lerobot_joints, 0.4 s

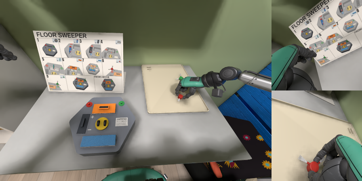R joints 68 84 -72 109 103 -43 -35, 480 -304 24, 2 2 -100, 65 76 3, 9, tips 15 30 124, 15 64 125, 7 44 72, -10 40 64, -21 39 57. L joints 129 91 -85 130 87 -87 40, 420 315 285, 0 0 -100, -100 -1 0, 96, tips 15 12 123, 21 -106 124, 4 -106 125, -13 -107 122, -28 -104 102. Torso joints 186. Base. Head -7 37. Camera 171 -10 448, 65 -10 -75, -12 -99 2
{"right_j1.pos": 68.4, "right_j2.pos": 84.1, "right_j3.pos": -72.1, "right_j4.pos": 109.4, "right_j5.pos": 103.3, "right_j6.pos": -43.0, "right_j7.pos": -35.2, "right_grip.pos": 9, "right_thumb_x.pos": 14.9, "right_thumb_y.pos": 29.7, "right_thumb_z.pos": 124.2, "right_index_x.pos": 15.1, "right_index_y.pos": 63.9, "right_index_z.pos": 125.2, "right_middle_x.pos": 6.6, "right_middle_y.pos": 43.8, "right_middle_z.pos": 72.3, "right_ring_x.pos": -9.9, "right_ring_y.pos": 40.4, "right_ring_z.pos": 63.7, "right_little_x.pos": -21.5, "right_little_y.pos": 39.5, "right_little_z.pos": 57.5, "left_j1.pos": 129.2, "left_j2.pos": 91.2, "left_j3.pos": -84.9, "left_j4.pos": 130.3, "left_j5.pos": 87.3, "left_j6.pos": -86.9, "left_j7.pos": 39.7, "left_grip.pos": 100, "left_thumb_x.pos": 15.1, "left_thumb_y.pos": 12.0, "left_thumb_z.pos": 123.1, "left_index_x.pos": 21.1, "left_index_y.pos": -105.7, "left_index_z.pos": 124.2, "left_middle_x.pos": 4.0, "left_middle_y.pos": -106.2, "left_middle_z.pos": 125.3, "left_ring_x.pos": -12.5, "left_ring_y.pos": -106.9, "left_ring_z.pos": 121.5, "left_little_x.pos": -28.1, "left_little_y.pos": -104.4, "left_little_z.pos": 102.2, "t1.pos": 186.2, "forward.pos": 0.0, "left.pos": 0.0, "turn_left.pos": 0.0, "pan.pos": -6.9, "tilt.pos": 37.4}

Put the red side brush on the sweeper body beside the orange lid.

{"right_j1.pos": 72.8, "right_j2.pos": 85.6, "right_j3.pos": -67.0, "right_j4.pos": 114.2, "right_j5.pos": 101.9, "right_j6.pos": -50.1, "right_j7.pos": -26.6, "right_grip.pos": 0, "right_thumb_x.pos": 16.0, "right_thumb_y.pos": 41.9, "right_thumb_z.pos": 121.3, "right_index_x.pos": 17.1, "right_index_y.pos": 52.9, "right_index_z.pos": 122.2, "right_middle_x.pos": 6.7, "right_middle_y.pos": 43.9, "right_middle_z.pos": 67.8, "right_ring_x.pos": -9.9, "right_ring_y.pos": 40.4, "right_ring_z.pos": 60.8, "right_little_x.pos": -20.9, "right_little_y.pos": 39.9, "right_little_z.pos": 54.0, "left_j1.pos": 129.2, "left_j2.pos": 91.2, "left_j3.pos": -84.9, "left_j4.pos": 130.3, "left_j5.pos": 87.3, "left_j6.pos": -86.9, "left_j7.pos": 39.7, "left_grip.pos": 100, "left_thumb_x.pos": 15.1, "left_thumb_y.pos": 12.0, "left_thumb_z.pos": 123.1, "left_index_x.pos": 21.1, "left_index_y.pos": -105.7, "left_index_z.pos": 124.2, "left_middle_x.pos": 4.0, "left_middle_y.pos": -106.2, "left_middle_z.pos": 125.3, "left_ring_x.pos": -12.5, "left_ring_y.pos": -106.9, "left_ring_z.pos": 121.5, "left_little_x.pos": -28.1, "left_little_y.pos": -104.4, "left_little_z.pos": 102.2, "t1.pos": 186.2, "forward.pos": 0.0, "left.pos": 0.0, "turn_left.pos": 0.0, "pan.pos": -6.9, "tilt.pos": 37.3}
